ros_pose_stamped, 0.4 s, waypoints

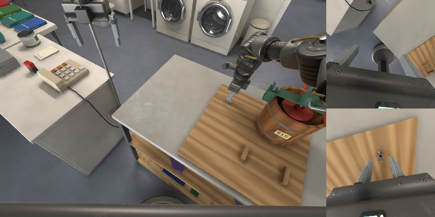R 652 -336 71, 0 0 -100, 83 -56 0, 43. L 594 211 395, 0 0 -100, 0 -100 0, 110. Camera 123 1 687, 58 1 -81, 1 -100 0
right_pose: {position: {x: 0.6524, y: -0.3356, z: 0.0708}, orientation: {x: -0.884, y: -0.468, z: -0.001, w: 0.002}}
right_gripper: {position: 0.0433}
left_pose: {position: {x: 0.5940, y: 0.2112, z: 0.3954}, orientation: {x: 1.000, y: 0.000, z: -0.001, w: 0.000}}
left_gripper: {position: 0.1100}

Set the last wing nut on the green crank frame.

right_pose: {position: {x: 0.6522, y: -0.3351, z: 0.0259}, orientation: {x: -0.882, y: -0.471, z: -0.002, w: 0.002}}
left_pose: {position: {x: 0.5942, y: 0.2110, z: 0.3954}, orientation: {x: 1.000, y: 0.000, z: -0.001, w: 0.000}}
